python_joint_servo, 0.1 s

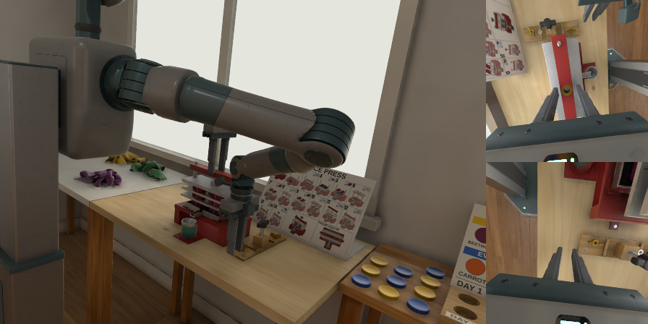R joints 75 73 -116 137 -125 68 -14, 339 -360 52, 0 0 -100, 100 -5 0, 25. L joints 92 -1 -94 101 91 -85 11, 464 -141 234, -1 -1 -100, -100 1 1, 44. Torso joints 856. Base. Camera -417 -927 542, 78 59 -22, 62 -77 11
right.servo_j([1.315, 1.267, -2.026, 2.393, -2.177, 1.180, -0.251])
right.gripper.move(0.025)
left.servo_j([1.598, -0.019, -1.644, 1.760, 1.587, -1.485, 0.198])
left.gripper.move(0.044)
torso.move(0.856)
base.move(0.000, 0.000, 0.000)

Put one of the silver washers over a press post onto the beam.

right.servo_j([1.370, 1.236, -1.984, 2.329, -2.063, 1.196, -0.327])
left.servo_j([1.629, 0.021, -1.614, 1.802, 1.620, -1.508, 0.199])
